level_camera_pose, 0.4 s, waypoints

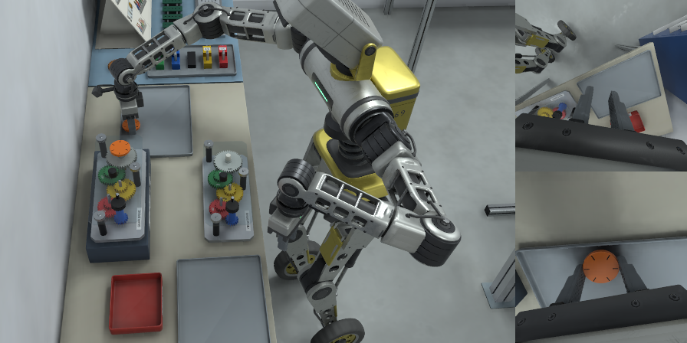R -322 1387 1371, 1 100 0, -25 0 97, 52. L 121 1139 786, 0 100 0, -54 -1 -84, 26. Base. Camera 2261, 4 76 65, 100 -5 0
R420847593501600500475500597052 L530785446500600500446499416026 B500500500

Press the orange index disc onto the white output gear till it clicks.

R420844592501600500475500597042
